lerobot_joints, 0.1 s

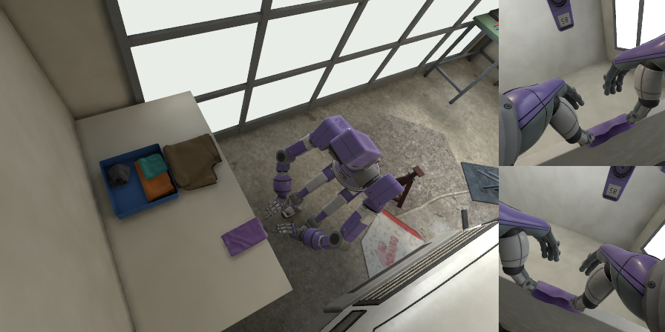R joints 53 23 -85 69 -113 -94 138, 476 -56 -10, 98 17 12, -12 2 99, 58, tips 15 11 125, 21 83 126, 4 83 125, -13 84 122. L joints 78 17 -128 64 -87 -109 149, 488 26 -11, 89 -44 12, 12 -2 -99, 58, tips 15 -10 124, 21 -84 126, 4 -83 126, -13 -85 122. Torso joints 370. Base. Camera 1024 151 1469, -37 -31 -87, -81 56 15
{"right_j1.pos": 53.4, "right_j2.pos": 23.4, "right_j3.pos": -84.9, "right_j4.pos": 69.3, "right_j5.pos": -113.1, "right_j6.pos": -94.3, "right_j7.pos": 137.7, "right_grip.pos": 60, "right_thumb_x.pos": 14.6, "right_thumb_y.pos": 10.6, "right_thumb_z.pos": 124.7, "right_index_x.pos": 21.2, "right_index_y.pos": 83.1, "right_index_z.pos": 125.7, "right_middle_x.pos": 3.9, "right_middle_y.pos": 83.1, "right_middle_z.pos": 125.3, "right_ring_x.pos": -13.0, "right_ring_y.pos": 83.6, "right_ring_z.pos": 121.9, "left_j1.pos": 77.7, "left_j2.pos": 17.4, "left_j3.pos": -127.6, "left_j4.pos": 63.8, "left_j5.pos": -87.4, "left_j6.pos": -109.5, "left_j7.pos": 149.3, "left_grip.pos": 61, "left_thumb_x.pos": 14.7, "left_thumb_y.pos": -10.2, "left_thumb_z.pos": 124.3, "left_index_x.pos": 20.9, "left_index_y.pos": -83.5, "left_index_z.pos": 125.5, "left_middle_x.pos": 4.0, "left_middle_y.pos": -83.4, "left_middle_z.pos": 125.5, "left_ring_x.pos": -12.8, "left_ring_y.pos": -84.6, "left_ring_z.pos": 122.0, "t1.pos": 370.4, "forward.pos": 0.0, "left.pos": 0.0, "turn_left.pos": 0.0}

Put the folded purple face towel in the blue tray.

{"right_j1.pos": 54.3, "right_j2.pos": 22.5, "right_j3.pos": -84.6, "right_j4.pos": 66.9, "right_j5.pos": -112.4, "right_j6.pos": -94.0, "right_j7.pos": 139.4, "right_grip.pos": 60, "right_thumb_x.pos": 14.6, "right_thumb_y.pos": 10.1, "right_thumb_z.pos": 124.7, "right_index_x.pos": 21.2, "right_index_y.pos": 83.4, "right_index_z.pos": 125.7, "right_middle_x.pos": 4.0, "right_middle_y.pos": 83.5, "right_middle_z.pos": 125.4, "right_ring_x.pos": -13.0, "right_ring_y.pos": 84.0, "right_ring_z.pos": 121.9, "left_j1.pos": 76.9, "left_j2.pos": 17.1, "left_j3.pos": -125.2, "left_j4.pos": 61.4, "left_j5.pos": -88.4, "left_j6.pos": -106.9, "left_j7.pos": 151.2, "left_grip.pos": 64, "left_thumb_x.pos": 14.8, "left_thumb_y.pos": -8.5, "left_thumb_z.pos": 124.3, "left_index_x.pos": 20.9, "left_index_y.pos": -85.1, "left_index_z.pos": 125.5, "left_middle_x.pos": 4.0, "left_middle_y.pos": -85.0, "left_middle_z.pos": 125.6, "left_ring_x.pos": -12.8, "left_ring_y.pos": -85.0, "left_ring_z.pos": 122.0, "t1.pos": 371.3, "forward.pos": 0.0, "left.pos": 0.1, "turn_left.pos": 0.0}
